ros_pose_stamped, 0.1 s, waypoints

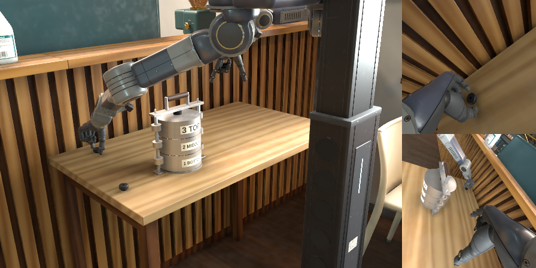R 397 -105 248, 1 0 -100, 66 75 0, 72, tips 15 -13 123, 16 105 124, 6 44 75, -10 40 66, -21 39 60. L 682 286 18, 12 0 -99, -99 1 -12, 25, tips 15 -19 124, 15 -74 125, 6 -43 74, -10 -40 67, -22 -39 60. Base. Camera -625 969 579, 69 -64 -34, -68 -73 -2
right_pose: {position: {x: 0.3965, y: -0.1052, z: 0.2478}, orientation: {x: 0.350, y: 0.937, z: -0.001, w: 0.003}}
right_gripper: {position: 0.0720}
right_thumb: {thumb_x: 0.0150, thumb_y: -0.0125, thumb_z: 0.1229}
right_index: {index_x: 0.0157, index_y: 0.1053, index_z: 0.1239}
right_middle: {middle_x: 0.0061, middle_y: 0.0436, middle_z: 0.0750}
right_ring: {ring_x: -0.0100, ring_y: 0.0401, ring_z: 0.0661}
right_little: {little_x: -0.0215, little_y: 0.0395, little_z: 0.0596}
left_pose: {position: {x: 0.6823, y: 0.2859, z: 0.0179}, orientation: {x: -0.704, y: 0.708, z: -0.042, w: 0.044}}
left_gripper: {position: 0.0249}
left_thumb: {thumb_x: 0.0147, thumb_y: -0.0190, thumb_z: 0.1240}
left_index: {index_x: 0.0150, index_y: -0.0745, index_z: 0.1253}
left_middle: {middle_x: 0.0061, middle_y: -0.0434, middle_z: 0.0741}
left_ring: {ring_x: -0.0099, ring_y: -0.0402, ring_z: 0.0666}
left_little: {little_x: -0.0216, little_y: -0.0390, little_z: 0.0601}
base: {forward: 0.0000, left: 0.0000, turn_left: 0.000}

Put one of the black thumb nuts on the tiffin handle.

right_pose: {position: {x: 0.3970, y: -0.1056, z: 0.2471}, orientation: {x: 0.350, y: 0.937, z: -0.001, w: 0.003}}
right_gripper: {position: 0.0707}
right_thumb: {thumb_x: 0.0147, thumb_y: -0.0110, thumb_z: 0.1231}
right_index: {index_x: 0.0164, index_y: 0.1052, index_z: 0.1235}
right_middle: {middle_x: 0.0059, middle_y: 0.0439, middle_z: 0.0748}
right_ring: {ring_x: -0.0101, ring_y: 0.0400, ring_z: 0.0659}
right_little: {little_x: -0.0212, little_y: 0.0395, little_z: 0.0597}
left_pose: {position: {x: 0.6822, y: 0.2856, z: 0.0144}, orientation: {x: -0.705, y: 0.707, z: -0.040, w: 0.040}}
left_gripper: {position: 0.0079}
left_thumb: {thumb_x: 0.0147, thumb_y: -0.0300, thumb_z: 0.1240}
left_index: {index_x: 0.0150, index_y: -0.0625, index_z: 0.1253}
left_middle: {middle_x: 0.0061, middle_y: -0.0434, middle_z: 0.0745}
left_ring: {ring_x: -0.0099, ring_y: -0.0406, ring_z: 0.0663}
left_little: {little_x: -0.0214, little_y: -0.0391, little_z: 0.0602}
base: {forward: 0.0000, left: 0.0001, turn_left: 0.000}
